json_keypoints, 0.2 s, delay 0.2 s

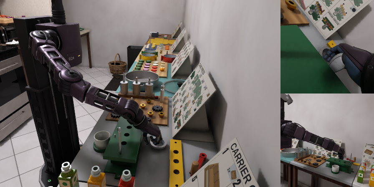R 658 -187 842, 0 0 -100, 87 50 0, 21, tips 13 23 105, 20 57 105, 5 56 105, -9 34 55, -18 33 50. Base. Camera 874 -845 1408, -35 83 -43, 92 39 2
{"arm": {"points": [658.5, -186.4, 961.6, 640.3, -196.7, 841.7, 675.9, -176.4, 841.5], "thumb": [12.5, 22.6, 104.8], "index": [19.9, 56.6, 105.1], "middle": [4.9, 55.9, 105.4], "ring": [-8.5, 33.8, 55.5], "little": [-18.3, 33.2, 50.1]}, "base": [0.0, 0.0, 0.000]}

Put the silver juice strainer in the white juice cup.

{"arm": {"points": [658.8, -186.2, 960.2, 647.0, -193.0, 840.2, 669.9, -179.9, 840.1], "thumb": [12.6, 31.1, 104.7], "index": [19.9, 50.2, 105.1], "middle": [4.9, 47.9, 105.3], "ring": [-8.6, 33.9, 54.9], "little": [-18.2, 33.3, 50.1]}, "base": [-0.1, 0.0, 0.000]}
